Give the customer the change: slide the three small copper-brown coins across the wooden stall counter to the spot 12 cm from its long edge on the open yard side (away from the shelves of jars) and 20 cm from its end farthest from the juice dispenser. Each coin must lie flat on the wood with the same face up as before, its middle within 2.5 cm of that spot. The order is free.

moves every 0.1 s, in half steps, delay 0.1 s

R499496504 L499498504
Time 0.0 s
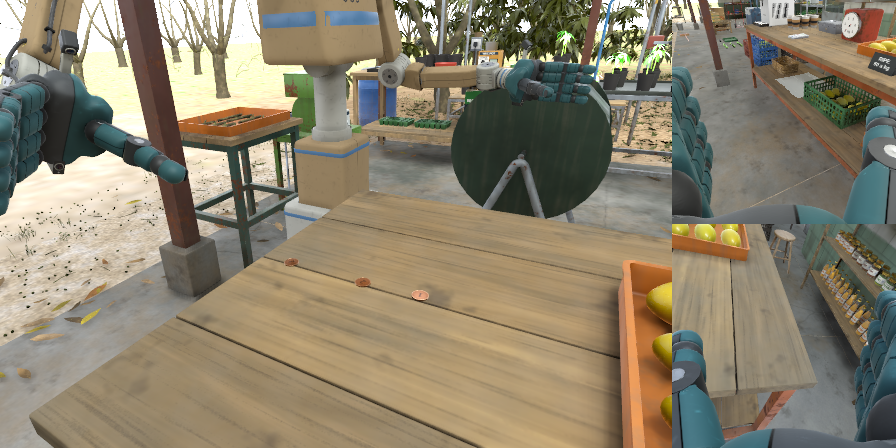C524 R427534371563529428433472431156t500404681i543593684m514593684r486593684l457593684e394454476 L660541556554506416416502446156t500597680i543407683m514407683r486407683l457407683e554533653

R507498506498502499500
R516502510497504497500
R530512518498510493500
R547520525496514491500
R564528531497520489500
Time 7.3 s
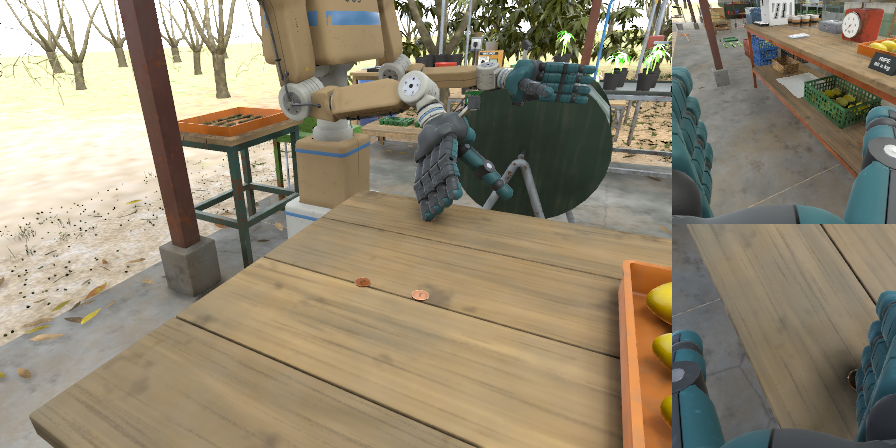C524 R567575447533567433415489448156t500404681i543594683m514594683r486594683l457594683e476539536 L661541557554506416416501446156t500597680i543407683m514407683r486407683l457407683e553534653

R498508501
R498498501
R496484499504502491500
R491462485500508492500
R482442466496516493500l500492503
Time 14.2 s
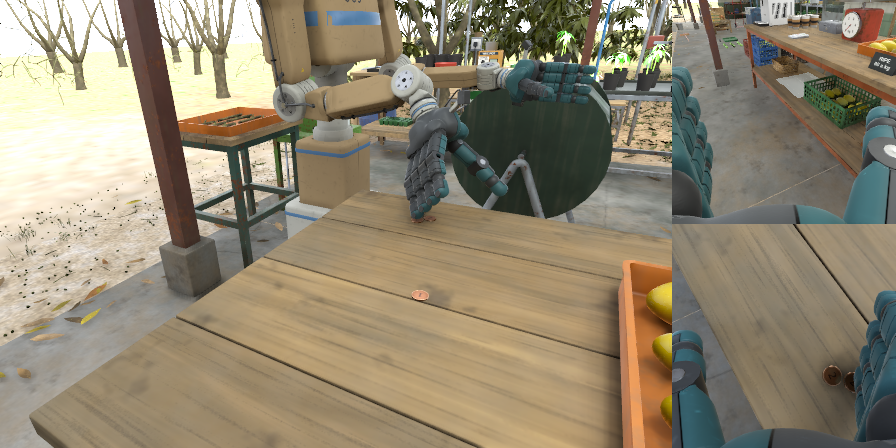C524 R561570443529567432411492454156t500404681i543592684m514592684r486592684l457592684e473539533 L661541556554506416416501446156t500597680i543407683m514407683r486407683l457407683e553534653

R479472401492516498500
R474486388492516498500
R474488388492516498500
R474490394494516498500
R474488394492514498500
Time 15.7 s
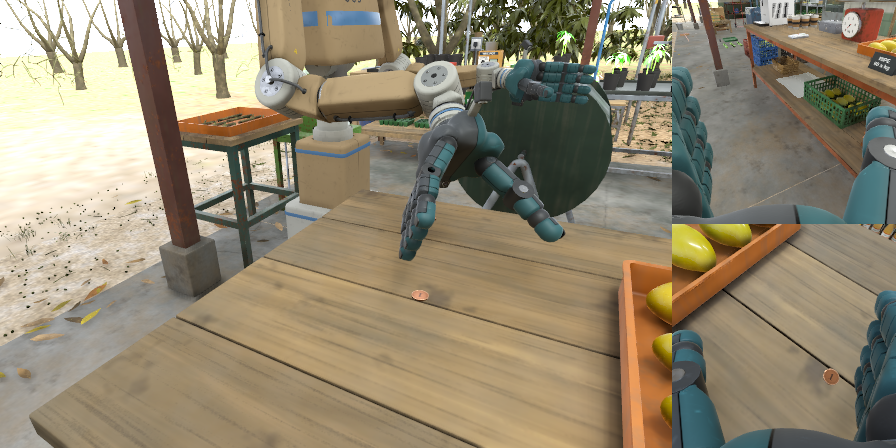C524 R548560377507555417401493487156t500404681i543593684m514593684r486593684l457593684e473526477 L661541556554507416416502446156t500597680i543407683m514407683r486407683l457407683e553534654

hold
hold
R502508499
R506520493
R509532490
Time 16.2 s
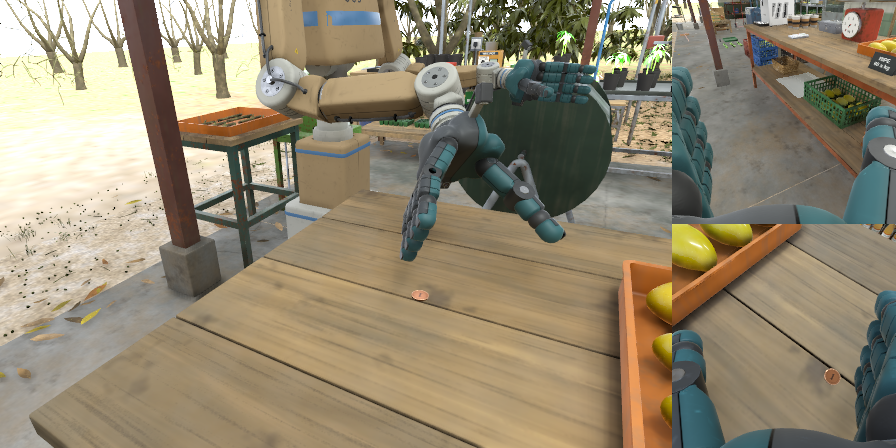C524 R548561377507555417401493487156t500404681i543593684m514593684r486593684l457593684e473526477 L661541556554507416416502446156t500597680i543407683m514407683r486407683l457407683e553534654

R511536489
R509536490
R506528493
R502526501
R499524502
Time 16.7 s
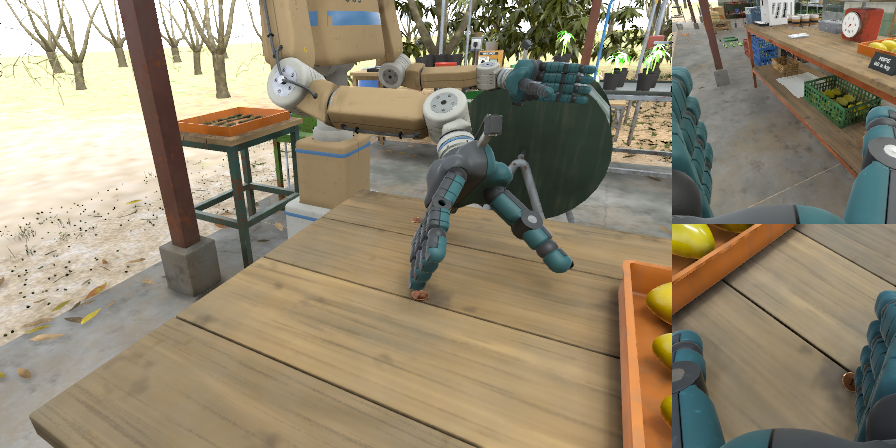C524 R551571373507555417401493487156t500404681i543593684m514593684r486593684l457593684e479526477 L661541556554507416416502446156t500597680i543407683m514407683r486407683l457407683e553534654

R499518502
R499514504
R499512510
R499510520503498497500l500499500
R501510533505496495500
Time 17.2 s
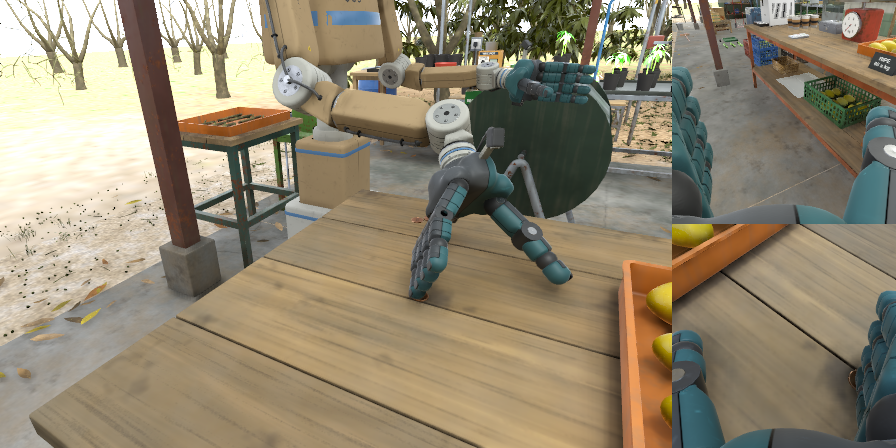C524 R552575374506554416401490487156t500404681i543594683m514594683r486594683l457594683e482526478 L661541557554506416416501446156t500597680i543407683m514407683r486407683l457407683e553533654

R506508547505494495500
R510508565506492493500
R513508578506490493500l500498501
R517508593508490494500
R518508602510488494500l500497501
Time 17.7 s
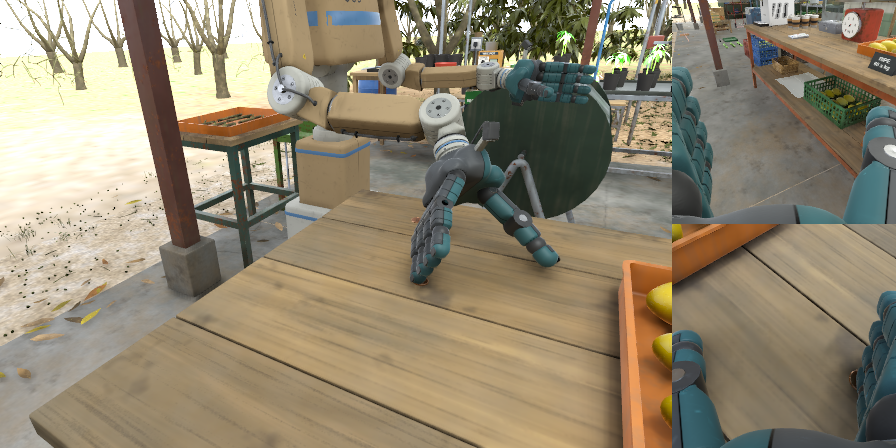C524 R555575387512557419403489479156t500404681i543595683m514595683r486595683l457595683e477531486 L661541556554506416416502446156t500597680i543407683m514407683r486407683l457407683e553534654

R521508609510486494500
R520508613509486496500
R521508615510486494500
R521508615512486495500l500496502
R518508604512486495500
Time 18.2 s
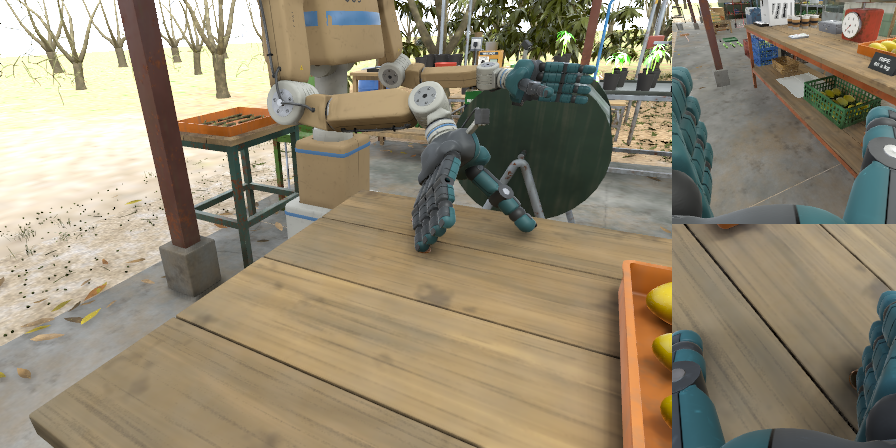C524 R561575415522562424407489465156t500404681i543595683m514595683r486595683l457595683e474538506 L661541556554506416416501446156t500597680i543407683m514407683r486407683l457407683e553534653

R515506591510488494500
R511506575510490494500l500495502
R509506560508494494500
R505508543508496494500
R501508529l500494502
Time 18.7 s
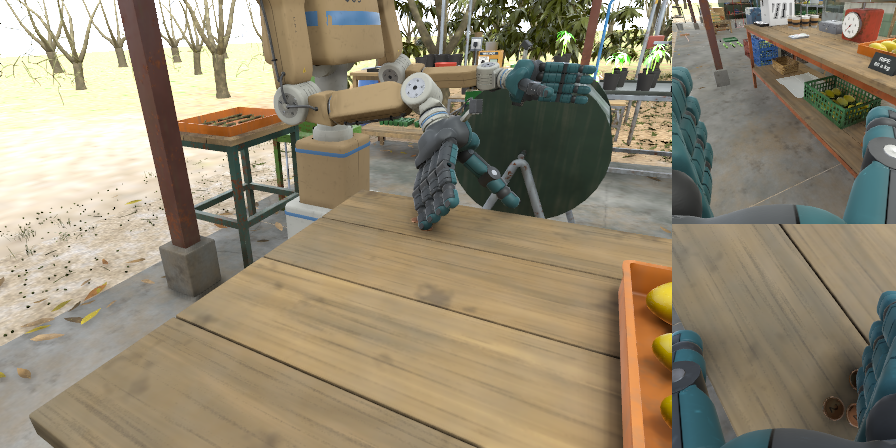C524 R565575437529566431412490454156t500404681i543595683m514595683r486595683l457595683e475540526 L661541557554506416416501445156t500597680i543407683m514407683r486407683l457407683e553534653

R498508516
R496508507504500493500
Rl500494502
hold
hold
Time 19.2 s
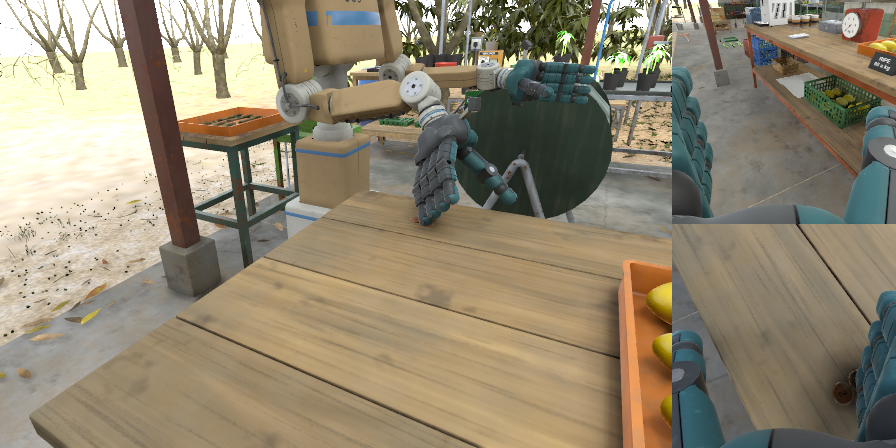C524 R566575440530567432413490452156t500404681i543594683m514594683r486594683l457594683e476540530 L661541557554506416416501446156t500597680i543407683m514407683r486407683l457407683e553534653

R498498501l500494502
R498484501
R496464501
R493442502l500496502
R487424511l500499501
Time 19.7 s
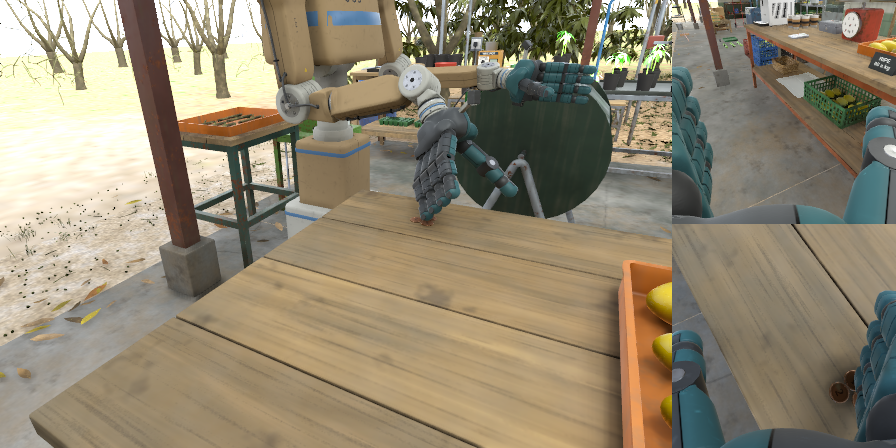C524 R565570441531567432412493452156t500404681i543593684m514593684r486593684l457593684e475540530 L661541556554507416416501446156t500597680i543407683m514407683r486407683l457407683e553534653

R483418518l500501500
R480422522
R480434520
R484454514
R488472507
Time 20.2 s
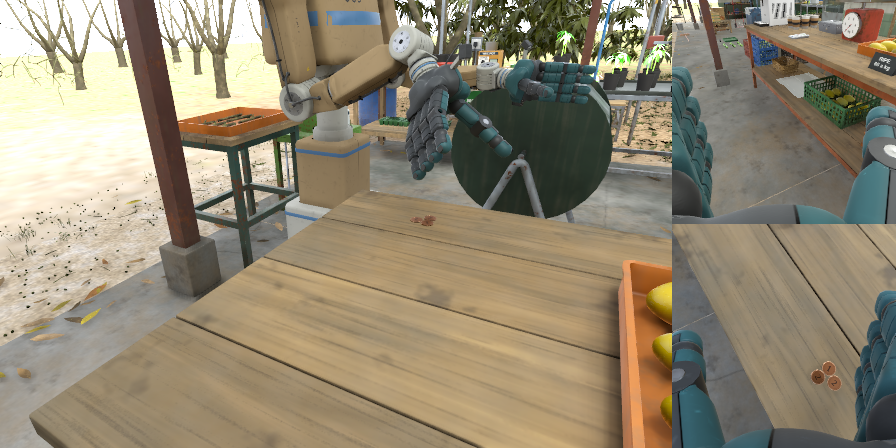C524 R561551446532567433412494452156t500404681i543593684m514593684r486593684l457593684e477539534 L661541557554506416416501446156t500597680i543407683m514407683r486407683l457407683e553534654

R493486502
hold
hold
hold
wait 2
R494498498
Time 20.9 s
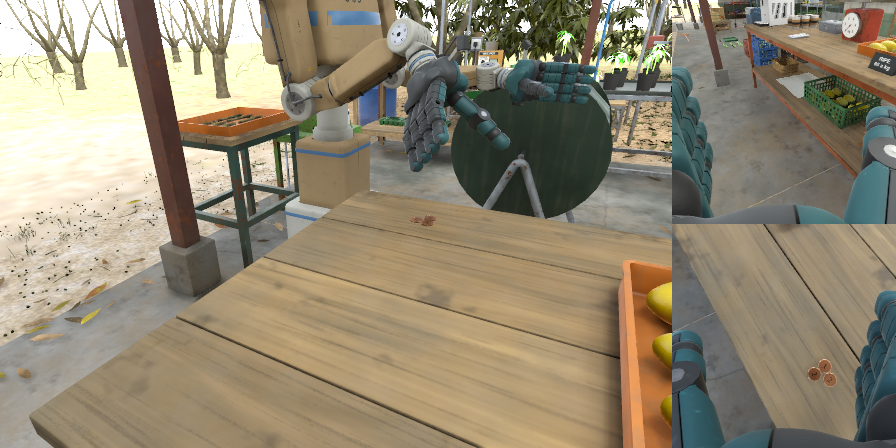C524 R560549446531567433412493453156t500404681i543593684m514593684r486593684l457593684e478539536 L661541556554506416416501446156t500597680i543407683m514407683r486407683l457407683e553534653

hold
hold
hold
hold
hold
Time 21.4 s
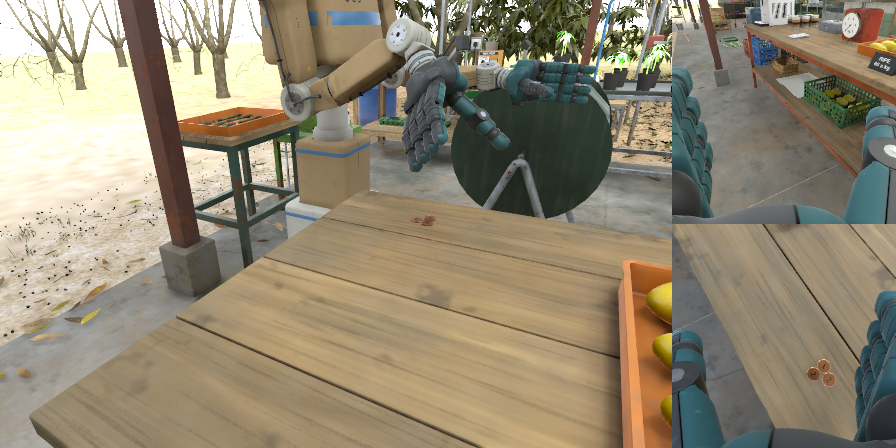C524 R560549446531567433412493453156t500404681i543593684m514593684r486593684l457593684e478539535 L661541557554506416416501446156t500597680i543407683m514407683r486407683l457407683e553534653

hold
hold
hold
hold
hold
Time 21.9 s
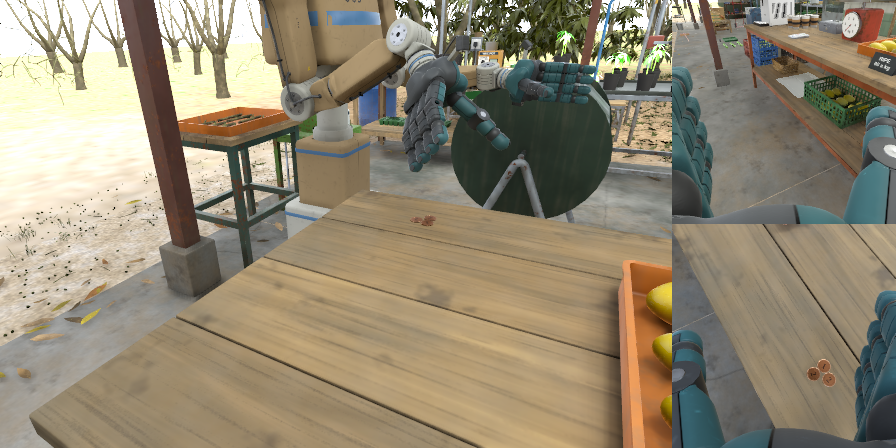C524 R560549446531567433412493453156t500404681i543593684m514593684r486593684l457593684e478539535 L661541557554507416416501446156t500597680i543407683m514407683r486407683l457407683e553534653

done
